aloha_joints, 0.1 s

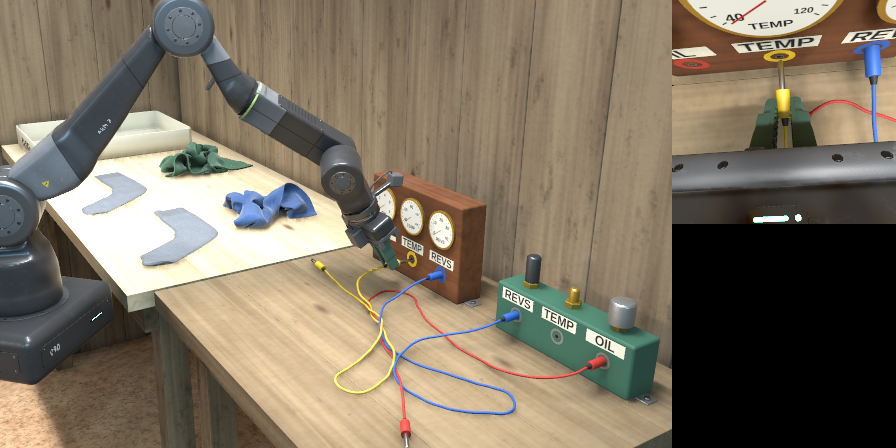R joints -28 53 70 19 29 -33, 675 299 913, 34 36 -87, 73 -69 0, 12. Torso joints 490. Base. Camera 923 -1043 1474, -24 91 -34, 97 26 0
[-0.491, 0.932, 1.222, 0.328, 0.513, -0.569, 0.11, 0.490, 0.000, 0.000, 0.000]

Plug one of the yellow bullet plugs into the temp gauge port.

[-0.498, 0.955, 1.176, 0.316, 0.532, -0.547, 0.00, 0.490, 0.000, 0.000, 0.000]
